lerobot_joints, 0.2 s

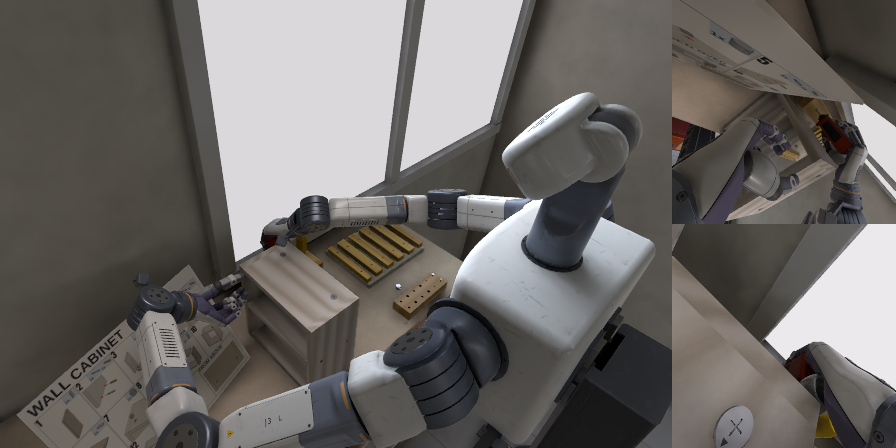R joints 61 11 -71 71 29 -62 50, 679 17 166, 7 1 -100, 97 21 7, 36, tips 14 18 124, 21 69 125, 4 70 125, -13 62 122, -28 88 110. L joints 47 48 -50 74 118 -74 97, 582 193 246, 1 -100 6, 0 6 100, 37, tips 15 -21 125, 23 -73 126, 6 -72 125, -10 -40 66, -22 -39 59. Torso joints 919. Base. Camera -71 545 1031, 54 -55 -64, -69 -73 4
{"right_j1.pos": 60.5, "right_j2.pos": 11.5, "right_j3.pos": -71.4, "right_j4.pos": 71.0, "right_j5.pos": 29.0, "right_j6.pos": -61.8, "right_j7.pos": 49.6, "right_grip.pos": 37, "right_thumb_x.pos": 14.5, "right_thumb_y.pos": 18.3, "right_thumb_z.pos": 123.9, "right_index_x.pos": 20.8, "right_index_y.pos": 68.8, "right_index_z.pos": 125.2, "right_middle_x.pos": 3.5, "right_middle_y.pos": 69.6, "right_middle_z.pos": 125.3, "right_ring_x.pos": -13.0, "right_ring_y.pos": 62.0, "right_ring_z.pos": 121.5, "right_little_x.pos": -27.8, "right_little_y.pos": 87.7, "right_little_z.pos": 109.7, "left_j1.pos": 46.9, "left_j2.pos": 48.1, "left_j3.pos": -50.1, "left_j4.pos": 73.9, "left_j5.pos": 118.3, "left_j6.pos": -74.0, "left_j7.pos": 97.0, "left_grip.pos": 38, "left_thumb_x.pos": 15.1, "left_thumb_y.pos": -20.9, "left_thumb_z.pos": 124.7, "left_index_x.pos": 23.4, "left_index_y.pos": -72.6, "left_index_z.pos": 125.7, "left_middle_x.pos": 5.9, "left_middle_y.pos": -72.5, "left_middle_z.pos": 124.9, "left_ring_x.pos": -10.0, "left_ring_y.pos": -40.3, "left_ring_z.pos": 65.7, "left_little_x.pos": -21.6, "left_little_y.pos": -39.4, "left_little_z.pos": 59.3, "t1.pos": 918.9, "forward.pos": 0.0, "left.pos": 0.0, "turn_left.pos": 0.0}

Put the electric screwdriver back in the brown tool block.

{"right_j1.pos": 60.4, "right_j2.pos": 11.5, "right_j3.pos": -72.5, "right_j4.pos": 70.5, "right_j5.pos": 29.0, "right_j6.pos": -60.8, "right_j7.pos": 50.3, "right_grip.pos": 22, "right_thumb_x.pos": 16.2, "right_thumb_y.pos": 52.2, "right_thumb_z.pos": 113.9, "right_index_x.pos": 20.1, "right_index_y.pos": 46.4, "right_index_z.pos": 117.3, "right_middle_x.pos": 4.3, "right_middle_y.pos": 53.3, "right_middle_z.pos": 118.4, "right_ring_x.pos": -12.9, "right_ring_y.pos": 62.7, "right_ring_z.pos": 121.7, "right_little_x.pos": -27.6, "right_little_y.pos": 88.7, "right_little_z.pos": 109.7, "left_j1.pos": 46.8, "left_j2.pos": 48.1, "left_j3.pos": -50.1, "left_j4.pos": 74.0, "left_j5.pos": 118.3, "left_j6.pos": -73.9, "left_j7.pos": 97.0, "left_grip.pos": 38, "left_thumb_x.pos": 15.0, "left_thumb_y.pos": -21.0, "left_thumb_z.pos": 124.7, "left_index_x.pos": 23.4, "left_index_y.pos": -72.5, "left_index_z.pos": 125.7, "left_middle_x.pos": 5.9, "left_middle_y.pos": -71.7, "left_middle_z.pos": 124.8, "left_ring_x.pos": -10.0, "left_ring_y.pos": -40.4, "left_ring_z.pos": 65.4, "left_little_x.pos": -21.0, "left_little_y.pos": -39.8, "left_little_z.pos": 58.4, "t1.pos": 919.7, "forward.pos": 0.0, "left.pos": 0.2, "turn_left.pos": 0.0}
